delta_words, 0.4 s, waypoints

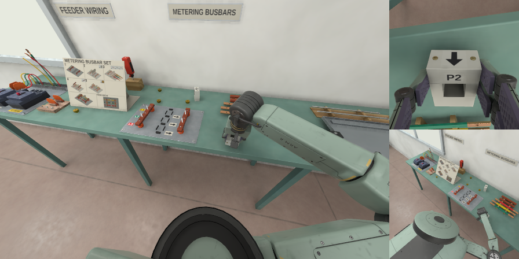R 174 440 386, 13 93 35, -94 0 34, 56. Base. Head 12 45. Camera 500, 0 71 71, 100 0 0

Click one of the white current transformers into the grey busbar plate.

R right 3 up 40 away 1 tipnear 1 cw 48 tipleft 1 close 10 B500500500
